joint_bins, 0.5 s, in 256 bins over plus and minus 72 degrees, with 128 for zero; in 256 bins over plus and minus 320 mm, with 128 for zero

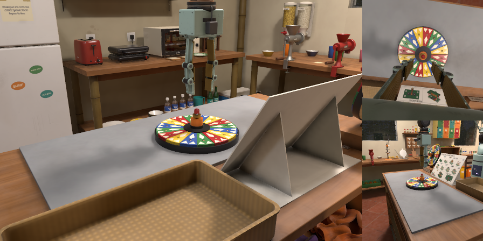R joints 3 39 109 0 32 -2, 766 -33 201, 1 0 -100, -1 -100 0, 67. Torso joints 249. Base. Camera 6 592 431, 76 -55 -34, -59 -81 -1

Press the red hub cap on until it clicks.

128 118 138 128 128 128 130 128 128 128 128
